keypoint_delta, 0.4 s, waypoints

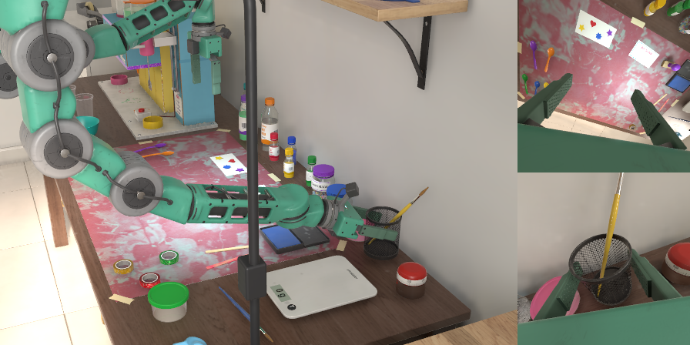R 283 779 1351, 91 34 22, 24 0 -97, 78. L -150 573 1782, 0 100 0, 53 0 -85, 104. Base. Camera 864, 0 43 90, 100 1 0

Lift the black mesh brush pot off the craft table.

R488426497501500491497500508 L500500500 B500500500
